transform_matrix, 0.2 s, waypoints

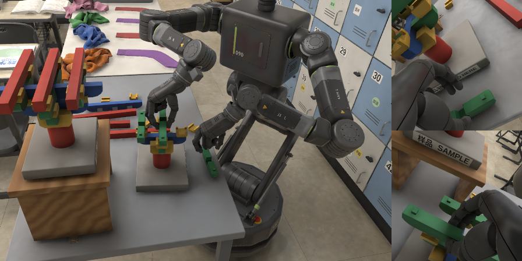R 570 31 1004, 15 16 -98, 72 -69 0, 15, tips 15 31 124, 24 61 125, 6 61 126, -10 43 56, -22 42 51. L 418 96 865, 0 0 -100, -80 59 0, 43, tips 15 -18 124, 24 -76 125, 6 -76 125, -10 -40 66, -22 -39 59. Base. Camera 1124 593 1571, -63 -50 -60, -65 76 5
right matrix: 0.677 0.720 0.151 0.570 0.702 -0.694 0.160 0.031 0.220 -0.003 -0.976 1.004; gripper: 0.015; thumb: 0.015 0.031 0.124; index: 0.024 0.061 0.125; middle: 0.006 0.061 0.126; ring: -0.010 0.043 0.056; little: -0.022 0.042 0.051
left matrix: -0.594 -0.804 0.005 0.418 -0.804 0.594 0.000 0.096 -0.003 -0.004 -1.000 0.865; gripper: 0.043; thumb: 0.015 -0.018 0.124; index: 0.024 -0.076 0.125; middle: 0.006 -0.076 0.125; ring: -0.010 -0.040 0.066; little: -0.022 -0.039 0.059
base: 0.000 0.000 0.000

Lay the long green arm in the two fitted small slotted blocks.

right matrix: 0.676 0.720 0.158 0.571 0.706 -0.694 0.142 0.027 0.212 0.016 -0.977 1.000; gripper: 0.001; thumb: 0.016 0.044 0.120; index: 0.023 0.054 0.123; middle: 0.006 0.055 0.123; ring: -0.010 0.042 0.056; little: -0.021 0.041 0.051
left matrix: -0.594 -0.804 0.005 0.418 -0.804 0.594 0.003 0.094 -0.006 -0.002 -1.000 0.865; gripper: 0.042; index: 0.024 -0.075 0.125; ring: -0.010 -0.040 0.065; little: -0.021 -0.039 0.059
base: 0.000 0.000 0.001
